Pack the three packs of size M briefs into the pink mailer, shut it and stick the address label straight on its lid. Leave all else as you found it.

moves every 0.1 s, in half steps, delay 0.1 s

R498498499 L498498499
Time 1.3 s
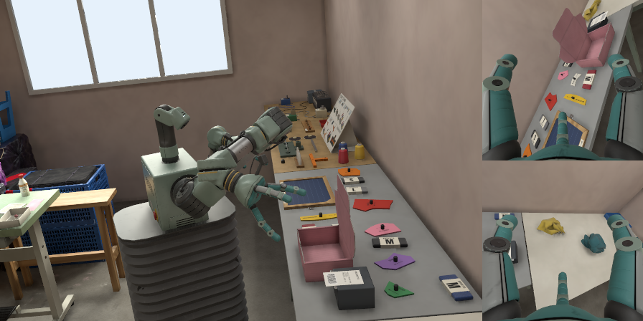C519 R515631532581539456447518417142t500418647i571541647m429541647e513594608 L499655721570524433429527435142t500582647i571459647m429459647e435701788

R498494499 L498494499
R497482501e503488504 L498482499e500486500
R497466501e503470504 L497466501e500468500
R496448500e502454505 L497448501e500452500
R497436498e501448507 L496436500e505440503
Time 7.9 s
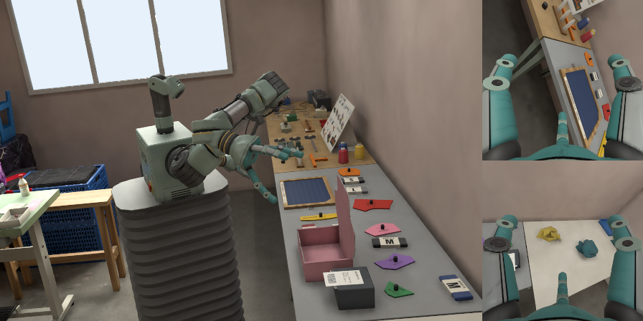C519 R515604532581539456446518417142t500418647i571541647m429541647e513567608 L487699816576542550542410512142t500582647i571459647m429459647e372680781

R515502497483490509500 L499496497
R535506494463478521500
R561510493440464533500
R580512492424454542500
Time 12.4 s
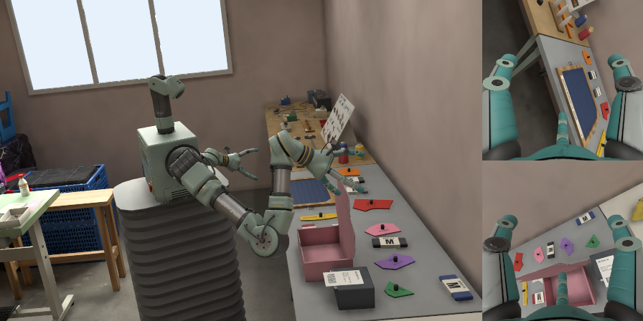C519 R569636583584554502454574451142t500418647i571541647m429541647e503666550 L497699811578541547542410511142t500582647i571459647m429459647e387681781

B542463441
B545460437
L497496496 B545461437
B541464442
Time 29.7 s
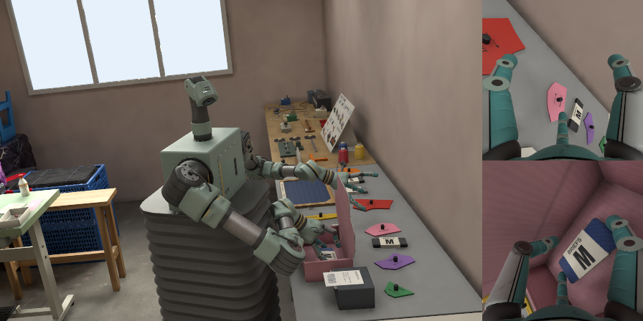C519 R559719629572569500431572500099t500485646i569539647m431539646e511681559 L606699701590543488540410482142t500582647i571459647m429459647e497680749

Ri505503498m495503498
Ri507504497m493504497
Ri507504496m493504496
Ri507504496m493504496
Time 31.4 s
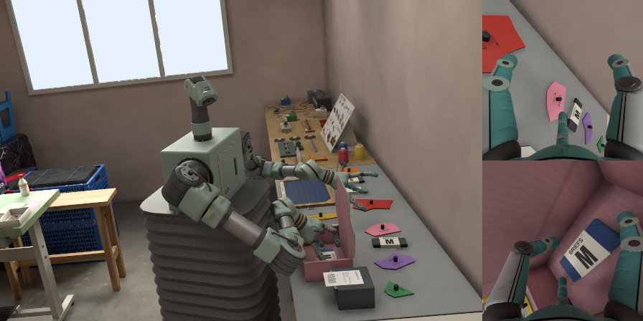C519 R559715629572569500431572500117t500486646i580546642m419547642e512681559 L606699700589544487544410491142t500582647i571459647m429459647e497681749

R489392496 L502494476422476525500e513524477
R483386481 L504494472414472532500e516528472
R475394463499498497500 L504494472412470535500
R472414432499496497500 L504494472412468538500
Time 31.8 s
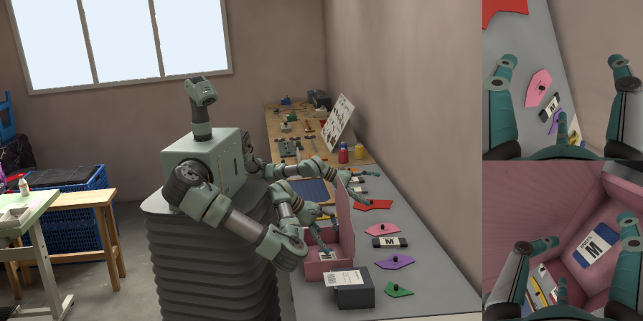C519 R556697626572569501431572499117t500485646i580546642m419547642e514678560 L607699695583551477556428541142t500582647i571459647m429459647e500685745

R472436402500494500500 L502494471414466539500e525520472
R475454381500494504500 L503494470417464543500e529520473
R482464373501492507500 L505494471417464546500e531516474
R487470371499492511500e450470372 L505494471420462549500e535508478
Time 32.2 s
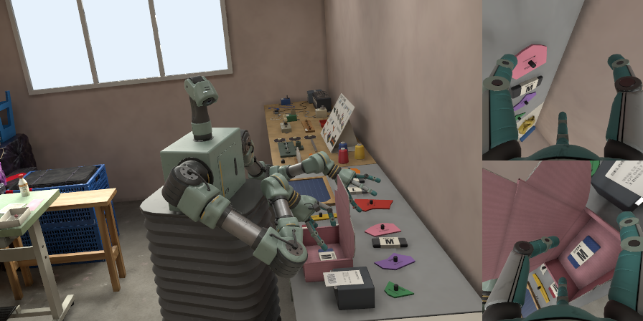C519 R552688608571571504429571497117t500485646i580546642m419547642e510674542 L608699690575556466555474579142t500582647i571459647m429459647e504688740

R494474371499492511500 L505494475422462550500e534504480
R498480373500492509500 L503494474424460554500e538500482
R501484370500494504500 L503496474427458558500e538496485
R501486370500496496500 L504494472430458560500e542492487
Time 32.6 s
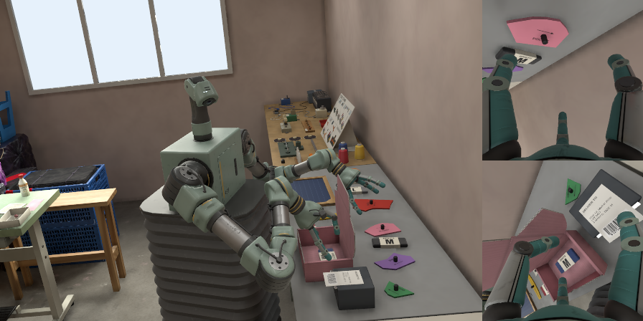C519 R552685585566575507426567493117t500485646i580546642m420547642e497670520 L609698685566560455533530589142t500582647i571459647m429459647e509689737

R502484368500500488500 L504494472432458561500
R500484369502502480500 L506494473435456562500
R497482370502502476500 L506494473438456566500
R486480373501502473500 L506494473440454570500e543480492
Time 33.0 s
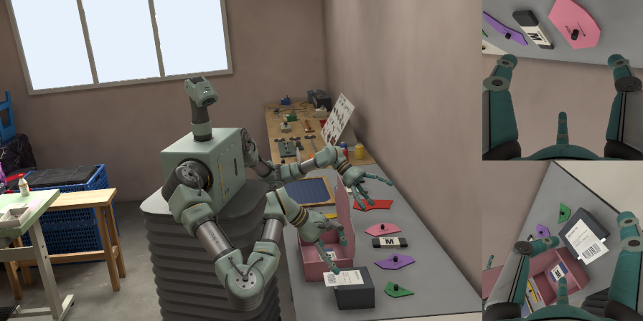C519 R553682563573568507432573494117t500485646i580546642m420547642e475670504 L610698680555564446492569572142t500582647i571459647m429459647e516686736

R477478377500504475500 L504494472442454571500
R471482397500502479500 L504496472446454573500
R471488420501502487500 L504496472449454575500
R481494453 L506496473453454577500
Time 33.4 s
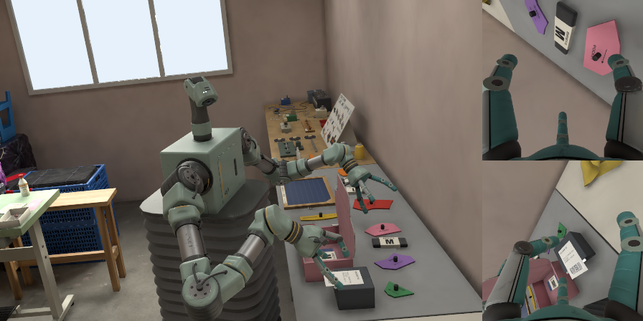C519 R549679543581559506442581495117t500485646i580546642m420547642e452665495 L610698675543565438443573538142t500582647i571459647m429459647e523682736

R489498475 L506496473454452578500e543476489
L507496474458452580500e542476487
L506496473461452582500e543476485
L506494473466454582500e544472483
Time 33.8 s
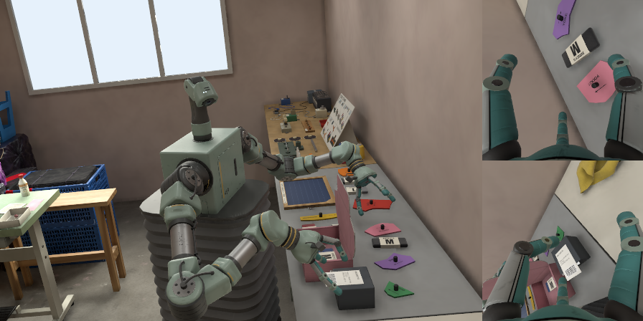C519 R548679540581558506442582495117t500485646i580546642m420547642e448663493 L611698670530566431409542500142t500582647i571459647m429459647e530677734

L506496473469454584500
L506496473473454586500
L506496473475452587500
L506496473479454587500
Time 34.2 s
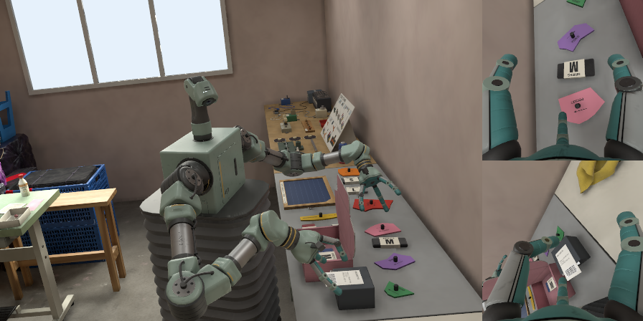C519 R548679540581558506442582496117t500485646i580546642m420547642e447663493 L612698665516565425405489470142t500582647i571459647m429459647e537672731

L504496472483454589500
L504496472487456589500
L504496472489456590500
L506496473493456590500
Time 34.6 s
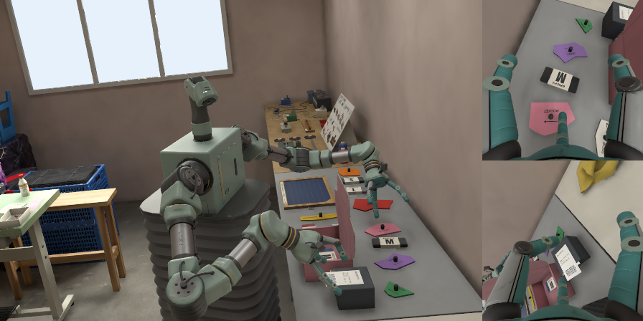C519 R548679540581558506442582496117t500485646i580546642m420547642e447663493 L613697660502562422436441451142t500582647i571459647m429459647e545667727

L506496473496458589500
L505494475498464577500
L502496480498472561500
L500496488500482537500
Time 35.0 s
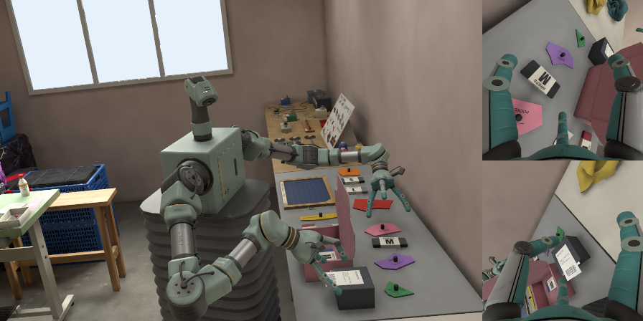C519 R548679540581558506442582496117t500485646i580546642m420547642e447663493 L614697656490559420483419443142t500582647i571459647m429459647e551662721

L498498495498492520500
L498496499
hold
hold
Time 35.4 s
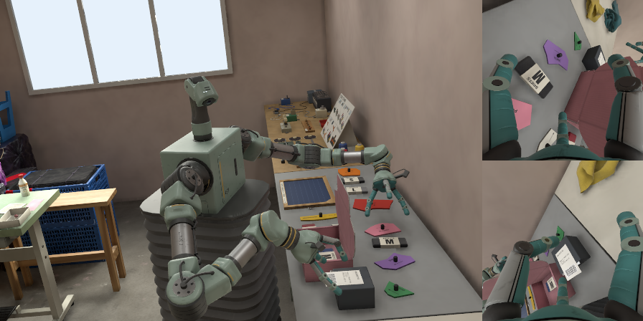C519 R548679540581558506442582496117t500485646i580546642m420547642e447663493 L614697655488557419492418444142t500582647i571459647m429459647e552662719

hold
hold
hold
R499498502
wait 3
Lt500498499i507496496m493496496
Lt500492502i509495495m491495495
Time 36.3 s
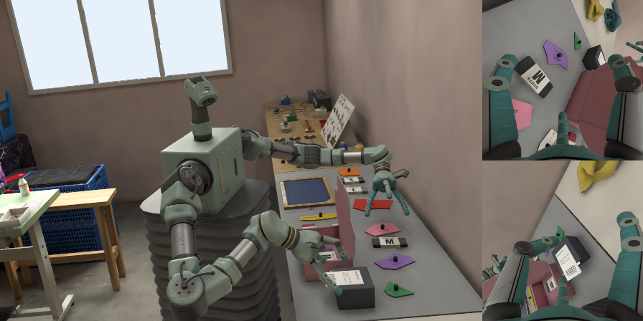C519 R548679540581558506442582496117t500485646i580546642m420547642e448663493 L614697655488557419492418444142t500582647i571459647m429459647e552662719

Lt500474507
Lt500474506
Lt500474505
Lt500473501
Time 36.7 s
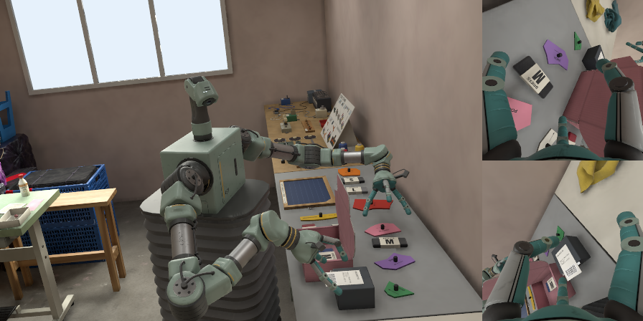C519 R548679540581558506442582496117t500485646i580546642m420547642e448663493 L614697655488557419492418444142t500557653i579454642m421454642e552662719

Lt500474500
Lt500478498
L496498500t500485498
Lt500491497
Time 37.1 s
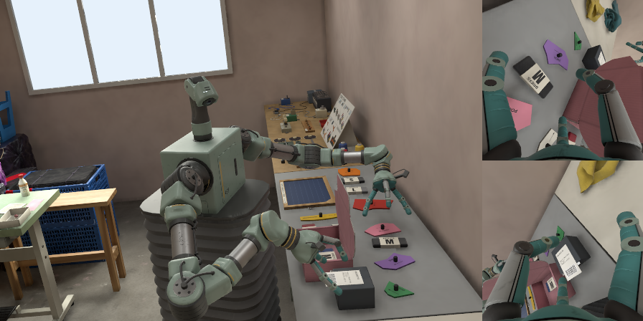C519 R548679540581558506442582496117t500485646i580546642m420547642e448663493 L614697655488557419492418444125t500528653i580454642m420454642e552662719

Lt500493497
L497496501t500495497
Lt500494497
Lt500494496
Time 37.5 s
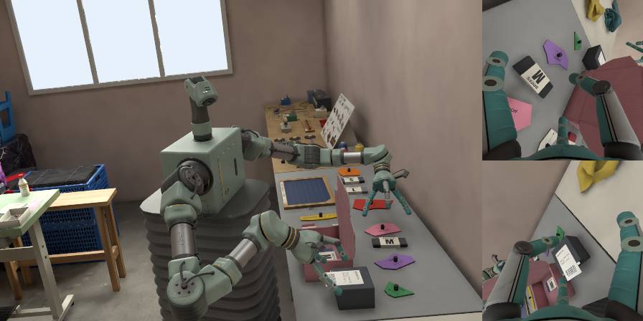C519 R548679540581558506442582496117t500485646i580546642m420547642e448663493 L614697655488557419492418444119t500519649i580454642m420454642e552662719

Lt500496497
L497506494
L495524484t500498499
L494548469502502501500t500498499
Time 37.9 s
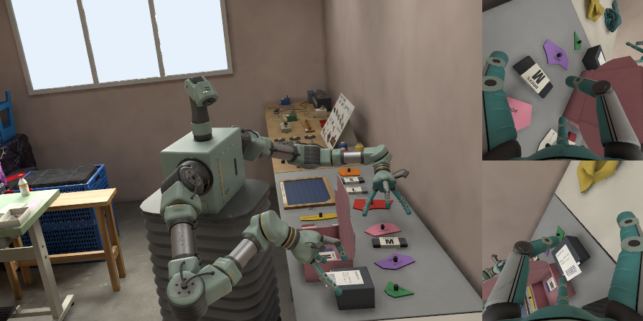C519 R548679540581558506442582496117t500485646i580546642m420547642e448663493 L614698655488557419492418444116t500514646i580454642m420454642e552663719

L493568455t500499499
L493576450
L493572455501502498500
L493562467
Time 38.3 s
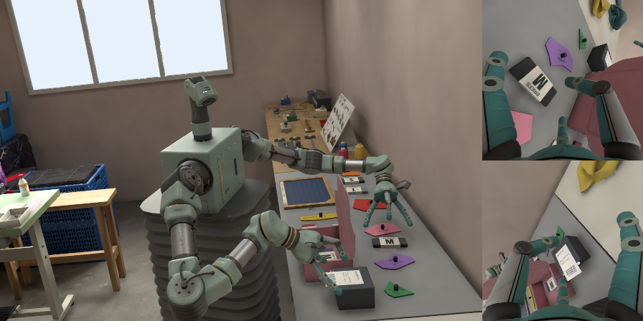C519 R548679540581558506442582496117t500485646i580546642m420547642e448663493 L613710647487558419491418443115t500513644i580454642m420454642e553669711

L495550476
L494536485
L496518491
hold
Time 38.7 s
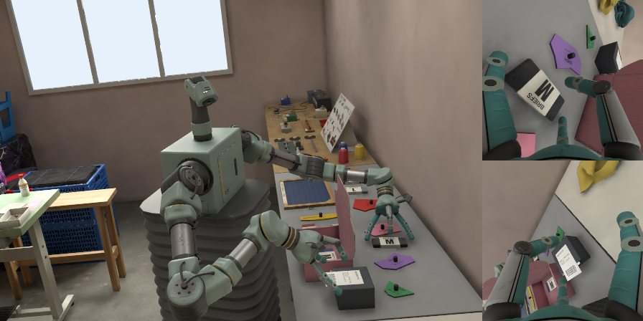C519 R548679540581558506442582496117t500485646i580546642m420547642e448663493 L613719643487558419491418443115t500513644i580454642m420454642e553672707

hold
hold
Li494503503m506503503
hold
Li493504504m507504504
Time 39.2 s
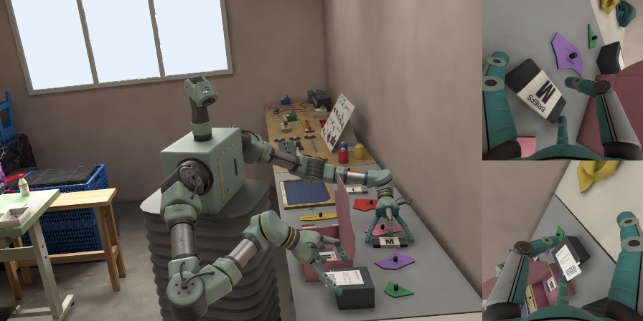C519 R548679540581558506442582496117t500485646i580546642m420547642e448663493 L613719643487558419490418443108t500513644i575456644m425456644e553672706

Li494503503m506503503
Li495503502m505503502
Lt500500501i497502501m503502501
Lt500501501i498502500m502502500
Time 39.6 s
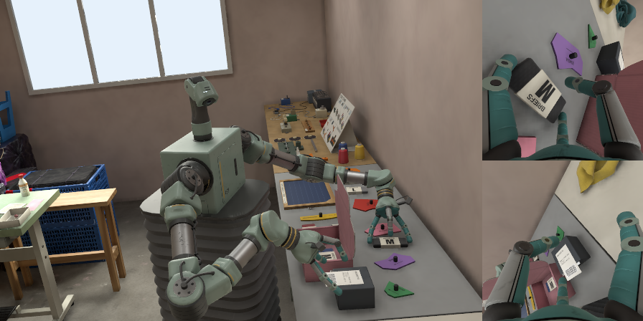C519 R548679540581558506442582496117t500485646i580546642m420547642e448663493 L613719643487558419490418443101t500513645i570459646m430459646e553672706

Li497502501m503502501
Lt500502501
Li495502502m505502502
Li494502502m506502502
hold
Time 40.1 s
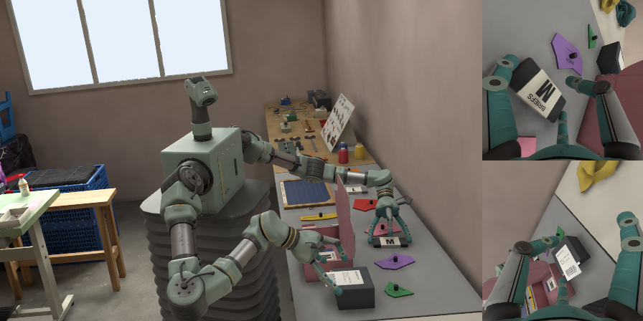C519 R548679540581558506442582496117t500485646i580546642m420547642e448663493 L613719643487558419490418443099t500515646i569461647m431461647e553672706

hold
L497470505i495501501
L498442508499502497500
L497418505498514476500
L494410499495530451500e494488527
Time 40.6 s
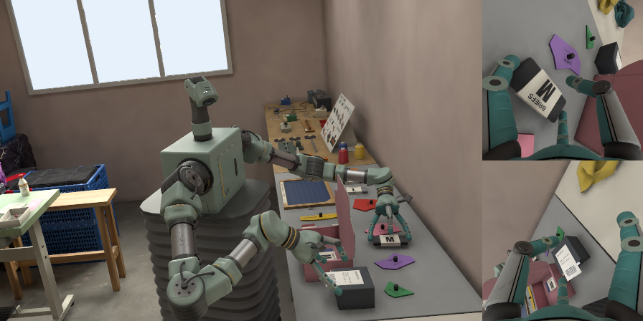C519 R548679540581558506442582496117t500485646i580546642m420547642e448663493 L613714644487558419489418443099t500515646i569461647m431461647e553670710

L492416489494544425500
L490426481494552412500
L489436478495556403500
L489436475498558401500
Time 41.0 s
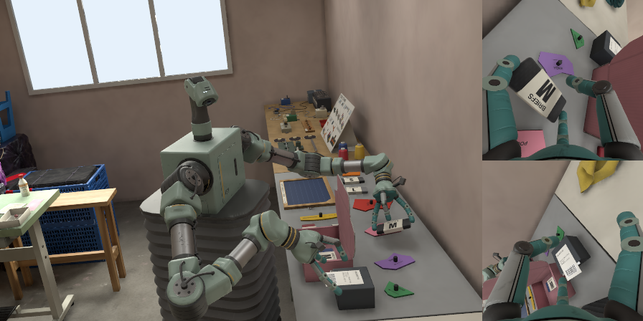C519 R548679540581558506442582496117t500485646i580546642m420547642e448663493 L612700641492560420442433455099t500515646i568461646m431461647e551670714

L488438477500560402500
L489438475503560401500
L489438475504562402500
L489438475506562403500e504508480
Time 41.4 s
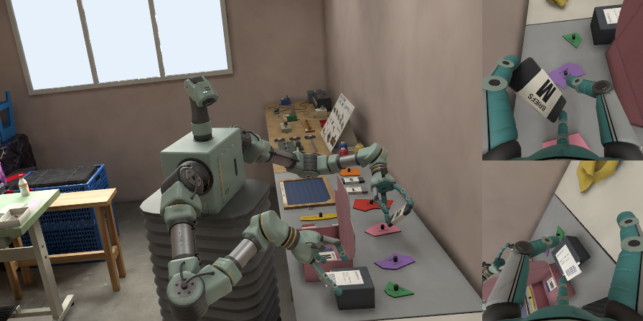C519 R548679540581558506442582496117t500485646i580546642m420547642e448663493 L611690637501562422403482484099t500515646i568461646m431461647e550671715

L489438475510564405500e506506476
L489440475512564404500e509506475
L489440475514564405500e512500475
L489438475517564404500e515498474
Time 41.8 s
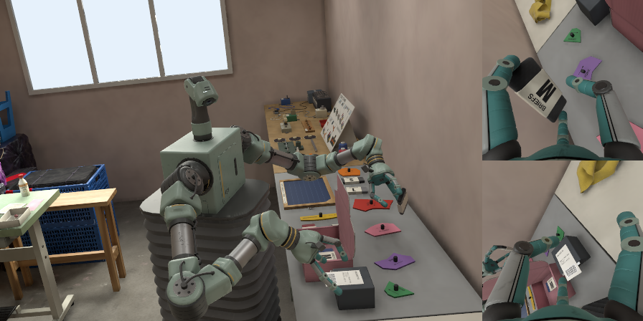C519 R548679540581558506442582496117t500485646i580546642m420547642e448663493 L609680633509564424411539522099t500515646i568461646m431461647e551672712

L489436475519564405500e517494470
L489438475522564407500e518492469
L489438475524564408500e520488468
L489438475526566409500e521486466
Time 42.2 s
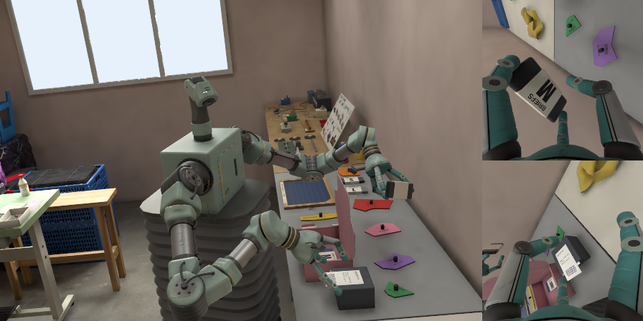C519 R548679540581558506442582496117t500485646i580546642m420547642e448663493 L608669628517566427460573556099t500515646i568461646m431461647e553670707

L489440478530566409500e522484464
L489438478532566410500
L489438475534566411500
L489438475535566412500
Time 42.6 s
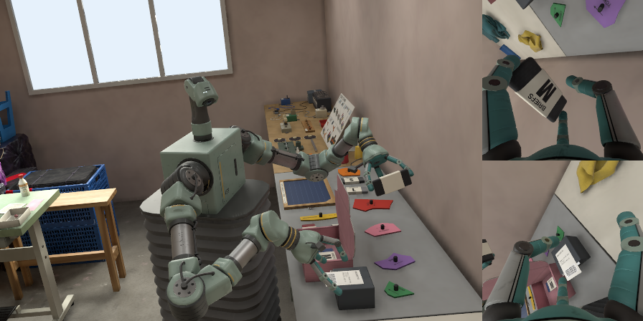C519 R548679540581558506442582496117t500485646i580546642m420547642e448663493 L607659624526567430526565572099t500515646i568461646m431461647e557667702

L489438475539566414500e525472459
L488440477541568415500e524470456
L488440477542568416500e523468458
L489438475544568417500e522466460
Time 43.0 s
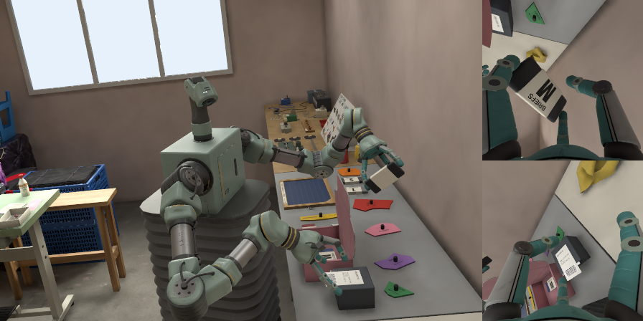C519 R548679540581558506442582496117t500485646i580546642m420547642e448663493 L605649620533568434577520560099t500515646i568461646m431461647e561662695

L490438476548566419500e523462455
L489438475549566420500e523458455
L488438477551566421500e521458454
L488440477553568422500e518458455
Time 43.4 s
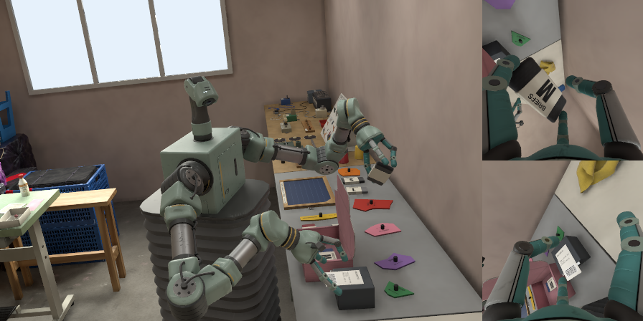C519 R548679540581558506442582496117t500485646i580546642m420547642e448663493 L604638615541568439591464522099t500515646i568461646m431461647e565654689

L489438478555568425500e517456452
L489440478556564428500
L490448481549556436500
L493458484540544449500
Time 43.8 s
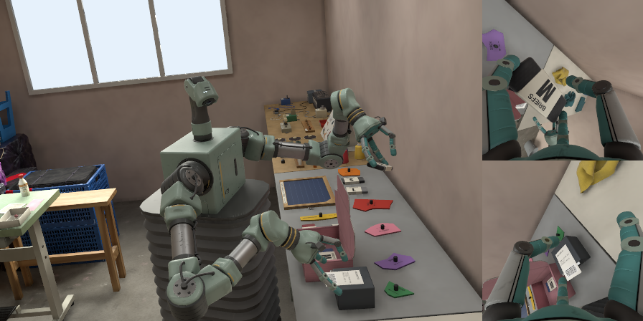C519 R548679540581558506442582496117t500485646i580546642m420547642e448663493 L603627611549567444560428466099t500515646i568461646m431461647e568646682

L493474492524528470500
L497486498
L496494503502504497500
L498496503
